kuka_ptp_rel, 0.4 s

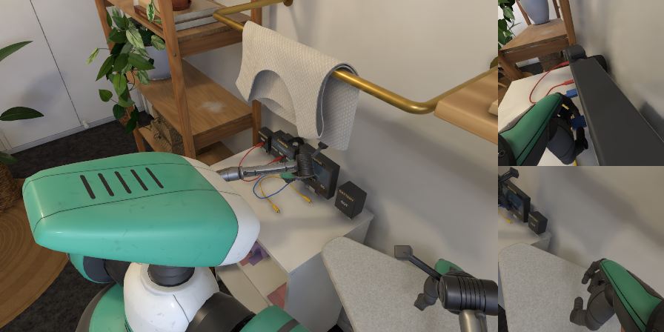R joints 100 102 -70 129 90 -68 33, 430 -342 204, 0 15 -99, 100 0 0, 15, tips 17 25 106, 17 68 108, 7 43 74, -10 40 66, -21 39 59. L joints 83 16 -72 61 28 -92 130, 713 151 34, 40 -14 -90, -17 -98 8, 5, tips 15 -35 105, 18 -64 107, 7 -45 63, -10 -44 55, -22 -42 51. Torso joints 184. Base. Camera -75 -315 868, 56 51 -65, 66 -75 -2

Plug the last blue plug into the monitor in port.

R: PTP_REL {A1 0.07, A2 0.09, A3 0.09, A4 0.18, A5 0.03, A6 -0.08, A7 0.09}
R: GRIP(15.1)
L: PTP_REL {A1 -0.74, A2 1.89, A3 -0.24, A4 3.18, A5 -0.53, A6 -0.69, A7 0.46}
L: GRIP(0.0)
